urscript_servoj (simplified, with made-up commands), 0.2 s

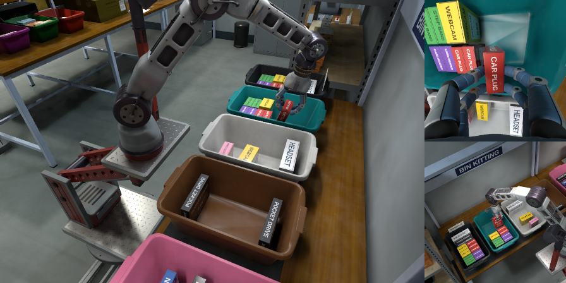R joints -31 34 87 5 67 30, 753 314 174, -15 0 -99, 99 -2 -15, 28, tips 18 -23 146, 18 21 146, -18 21 146, -18 -23 146. Torso joints 448. Base. Camera 836 -613 731, -31 70 -64, 92 40 0
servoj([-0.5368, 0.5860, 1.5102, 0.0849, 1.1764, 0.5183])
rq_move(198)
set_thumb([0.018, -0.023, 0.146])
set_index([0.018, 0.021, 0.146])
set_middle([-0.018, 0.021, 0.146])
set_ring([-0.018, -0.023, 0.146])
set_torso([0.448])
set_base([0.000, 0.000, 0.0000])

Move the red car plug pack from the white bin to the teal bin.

servoj([-0.5481, 0.6051, 1.5826, 0.0921, 1.0837, 0.5281])
rq_move(228)
set_thumb([0.018, -0.015, 0.144])
set_index([0.018, 0.009, 0.142])
set_middle([-0.018, 0.009, 0.142])
set_ring([-0.018, -0.010, 0.143])
